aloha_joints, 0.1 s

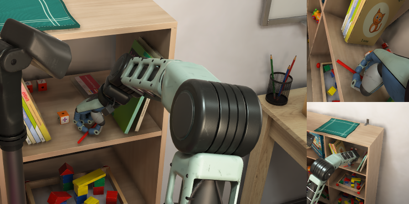R joints -42 20 42 100 23 43 -65, 328 540 927, 0 0 -100, -65 76 0, 0, tips 15 32 90, 16 45 91, 5 38 53, -8 35 47, -18 35 43. Camera 15 -471 1661, 37 77 -52, 92 -40 7
[-0.728, 0.342, 0.730, 1.747, 0.398, 0.756, -1.143, 0.00, 0.015, 0.032, 0.090, 0.016, 0.045, 0.091, 0.005, 0.038, 0.053, -0.008, 0.035, 0.047, -0.018, 0.035, 0.043]

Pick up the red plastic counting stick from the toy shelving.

[-0.692, 0.367, 0.778, 1.729, 0.399, 0.840, -1.264, 0.00, 0.015, 0.035, 0.088, 0.017, 0.042, 0.089, 0.005, 0.038, 0.053, -0.008, 0.035, 0.048, -0.018, 0.035, 0.043]
